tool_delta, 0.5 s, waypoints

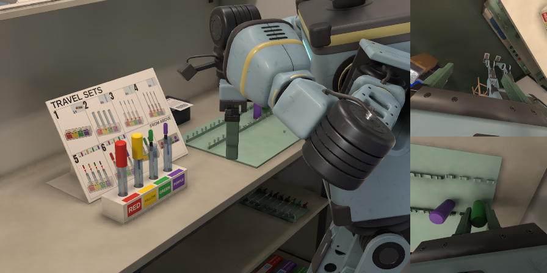R 237 754 2089, 0 100 -1, 29 1 96, 29. L 53 426 973, 0 100 0, 5 0 100, 110. Base. Camera 807, 0 40 92, 100 -1 0

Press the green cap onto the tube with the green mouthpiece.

R517444426500500500471 L500500500 B500500500
